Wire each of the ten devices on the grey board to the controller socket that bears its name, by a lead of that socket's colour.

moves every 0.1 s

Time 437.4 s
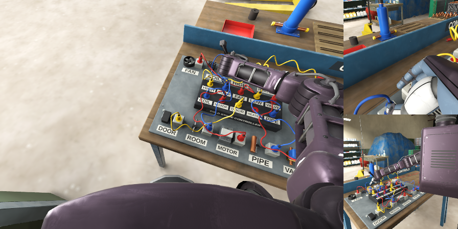C562 R564624382488572568598498520017t513519604i513560605m505537560r491534553l482533549e580573293 E500562

R514451498m500500502r500500502e521472494
R518448504m500500502e518473494
R526450509e516475493
R533457512e513478493
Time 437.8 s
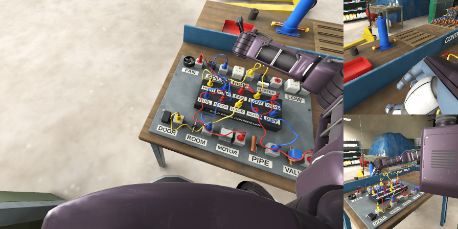C562 R572604383487572568598498520016t513519604i513559605m505536562r491534555l482533550e587562291 E500562

R538466513r500499501
R537475513
R529485510
R519490506
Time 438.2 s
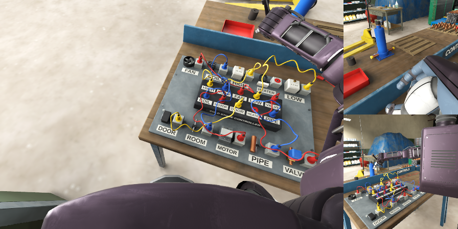C562 R587594388487573568598499520016t513519604i513559605m505536562r491533556l482533550e590556290 E500562

R509495502
hold
R500499499500500500500
hold
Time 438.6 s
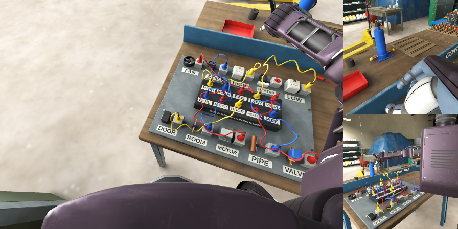C562 R590592389487573568598499520016t513519604i513559605m505536562r491533556l482533550e590556290 E500562

hold
hold
B502496498
B506489494
B510480490
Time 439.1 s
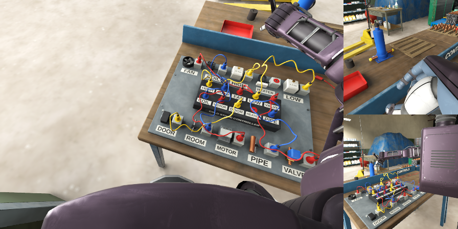C562 R590592389488573568598498520016t513519604i513559605m505536562r491533556l482533550e591556290 E500562

B514472486
B517465483
R500500500 B521458479
B524452477
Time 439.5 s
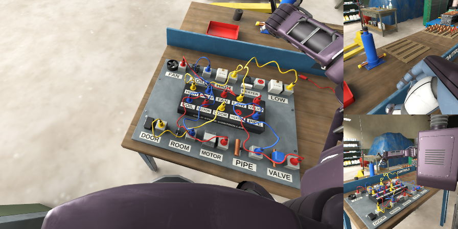C562 R590592389487573568598499520016t513519604i513559605m505536562r491533556l482533550e591556290 E500562

B526447474
B528442472
B529439470
B529438469
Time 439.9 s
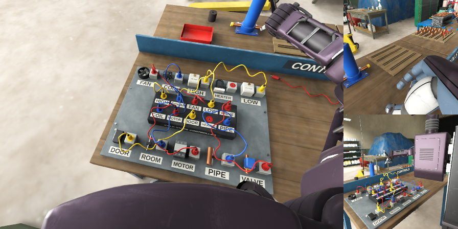C562 R590593389487573567598499520016t513519604i513559605m505536562r491533556l482533550e590556289 E500562

B530436468
B530437469
B529439470
B529441471
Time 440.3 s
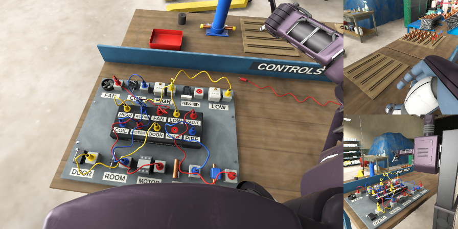C562 R590593389487573567598499520016t513519604i513559605m505536562r491533556l482533550e590556289 E500562

B527445473
B525450475
B522454477
B519462481
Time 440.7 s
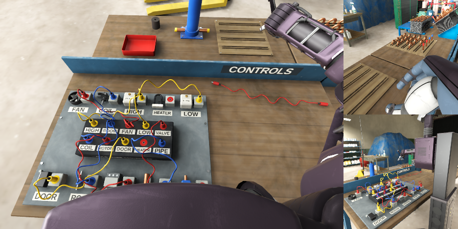C562 R589593389487573567598499520016t513519604i513559605m505536562r491533556l482533550e590556289 E500562

B515469485
B511477488
B508484492
hold
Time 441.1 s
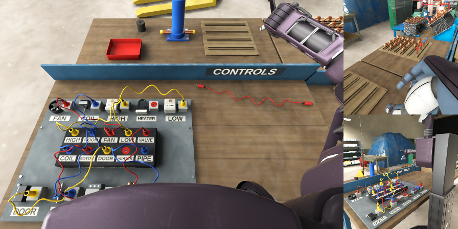C562 R589593389487573567598499520016t513519604i513559605m505536562r491533556l482533550e589556289 E500562

hold
hold
hold
hold
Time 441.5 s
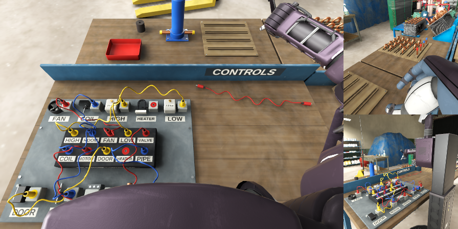C562 R590592389487573568598499520016t513519604i513559605m505536562r491533556l482533550e591556290 E500562

hold
hold
hold
R506497492
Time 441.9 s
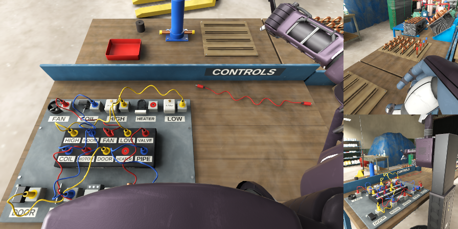C562 R590593389487573567598499520016t513519604i513559605m505536562r491533556l482533550e590556290 E500562

R515496484499499499500
R526496476496497494500
R531496471492494487500
R535496467487491481500
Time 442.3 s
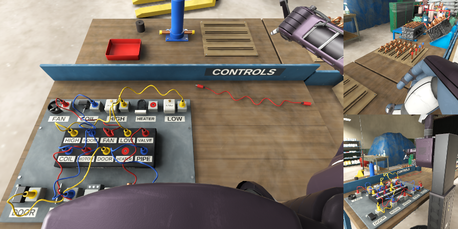C562 R599592380491577563597491524016t513519604i513559605m505536562r491533556l482533550e597554282 E500562

R537497465483488477500
R537500465481487475500
R535503467480486474500
R532507471479486474500
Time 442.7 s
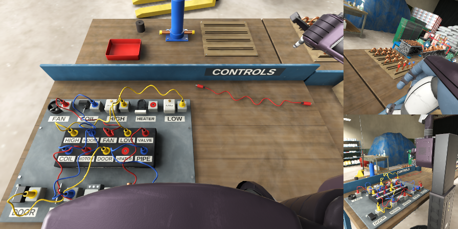C562 R615592366511591541583469546016t513519604i513559605m505536562r491533556l482533550e604551271 E500562

R529512473478486475500e508494486
R525518476477486476500
R523523478477486477500
R521529480477486477500
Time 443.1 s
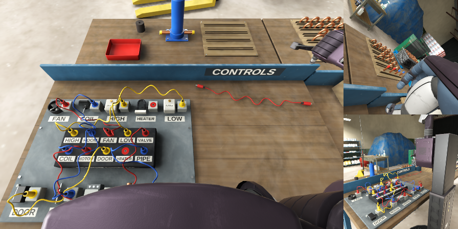C562 R627599355537591515559464572016t513519604i513559605m505536562r491533556l482533550e607550266 E500562

R519533482476486478500
R517538483475486478500
R515542485476486479500
R514547485477487481500
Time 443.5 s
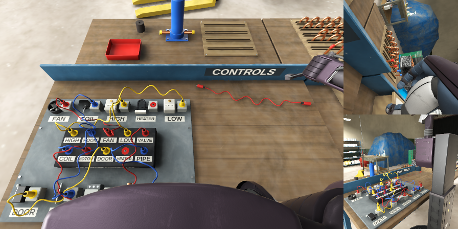C562 R636615347563577495533479592016t513519604i513559605m505536562r491533556l482533550e606554267 E500562

R514549485478488483500
R513543486483491487500e490515514
R511536488489494491500e491515511
R507525491495497496500
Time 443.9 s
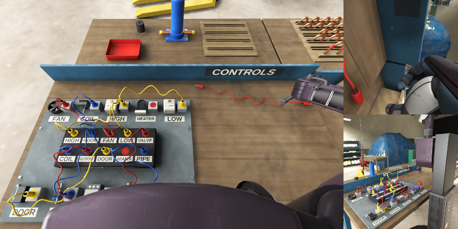C562 R642632341578561487517498598016t513519604i513559605m505536562r491533556l482533550e602561272 E500562

R505517493
R502507497
hold
hold
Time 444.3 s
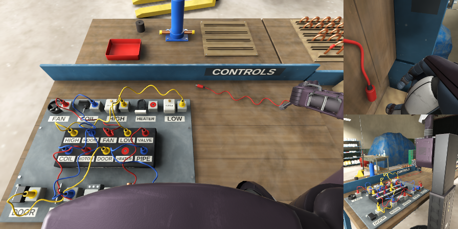C562 R644637340579560487516500599016t513519604i513559605m505536562r491533556l482533550e601564273 E500562

hold
hold
R501507499
R503515498
R505520498500500499500
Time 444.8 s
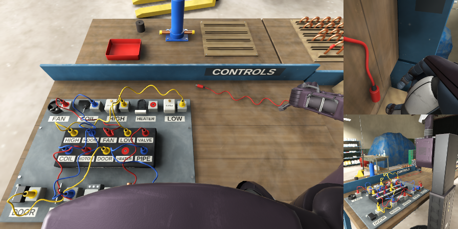C562 R645640339579560487517500599016t513519604i513559605m505536562r491533556l482533550e600566274 E500562

R504521499
R503518499
R502513499
R501507499
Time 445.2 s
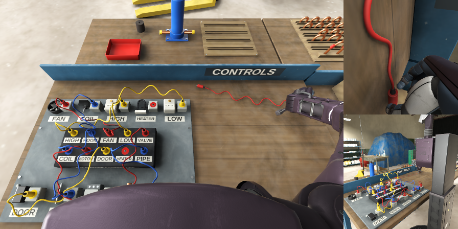C562 R647648339579560487517500599016t513519604i513559605m505536562r491533556l482533550e596572276 E500562

hold
hold
Rt500505500i500495500
hold
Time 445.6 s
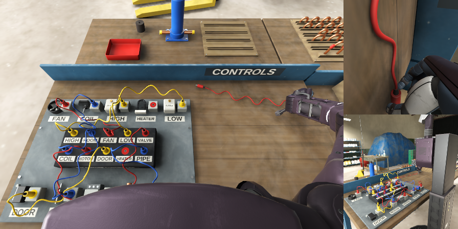C562 R647649339579560487516500599013t513521604i513557606m505536562r491533556l482533550e596573276 E500562

R499499499t500505500i500494500
Rt500504500i500494500
Rt500504500i500494500
Rt500504500i501494500
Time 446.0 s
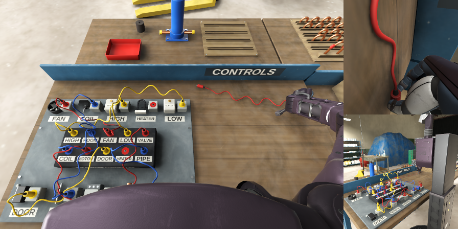C562 R647649339579560487516500599006t513525605i513552606m505536562r491533556l482533550e596573276 E500562

Rt500501499i500497499
Rt500505498i501493497m500500499r500500499l500500499
Rt501510497i502489496m500500497r500500497l500500498
Rt501513496i502489496l501500498
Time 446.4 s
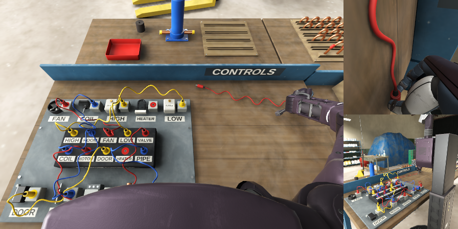C562 R647649339579560487516500599005t513526604i513549605m505537561r491533554l482533549e596573276 E500562

R499498499m500500497l501500498
R499491499m500500497r500500498l501501498
R498482500r500500498
R494474500m500500497r500500498l500500498
